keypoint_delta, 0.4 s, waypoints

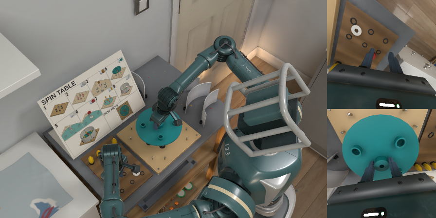R 6 1177 817, -14 98 10, -59 0 -81, 40. L -156 1212 572, 0 100 0, -45 0 -89, 41. Base. Camera 1282, 2 80 60, 100 -2 0

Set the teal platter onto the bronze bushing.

R500528499498500492505500512 L500500500 B500500500
